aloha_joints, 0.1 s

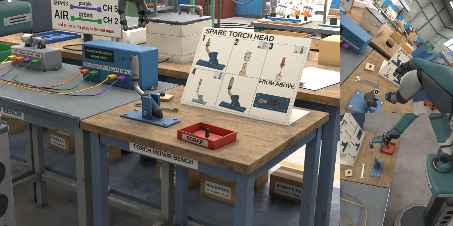R joints 30 23 132 -16 -6, 478 -232 309, 3 -9 -100, 90 -43 7, 49, tips 15 15 124, 24 78 125, 6 79 125. Torso joints 835. Base. Camera -1125 -1064 582, 87 38 -30, 40 -91 1
[0.532, 0.404, 2.302, -0.277, -0.102, 0.51, 0.015, 0.015, 0.124, 0.024, 0.078, 0.125, 0.006, 0.079, 0.125, 0.835, 0.000, 0.000, 0.000]

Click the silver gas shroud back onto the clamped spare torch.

done
